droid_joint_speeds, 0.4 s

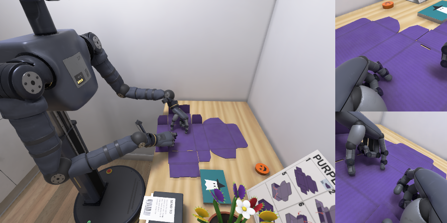R joints 0 11 -31 100 17 -37 13, 465 6 21, 15 40 -91, 91 32 28, 28, tips 16 18 106, 16 77 107, 6 44 74, -10 40 66, -21 39 60. L joints 14 16 -16 83 50 -58 -6, 529 110 16, -15 -45 -88, -94 34 -2, 50, tips 20 -1 124, 17 -88 126, 7 -44 73, -10 -40 65, -21 -39 58. Torso joints 788. Base. Camera 520 -612 660, -6 82 -57, 100 5 -4

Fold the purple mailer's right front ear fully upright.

[0.07, 0.12, -0.05, 0.19, 0.04, -0.19, 0.06, 0.72, 0.000, 0.000, 0.000, 0.000, 0.000, 0.000, 0.000, 0.000, 0.000, 0.000, 0.000, 0.000, 0.000, 0.000, 0.000, 0.00, 0.00, 0.00, 0.00, 0.00, 0.00, 0.00, 0.50, 0.000, 0.000, 0.000, 0.000, 0.000, 0.000, 0.000, 0.000, 0.003, 0.000, 0.000, 0.002, 0.000, 0.000, 0.000, 0.000, 0.000, 0.000, 0.000]
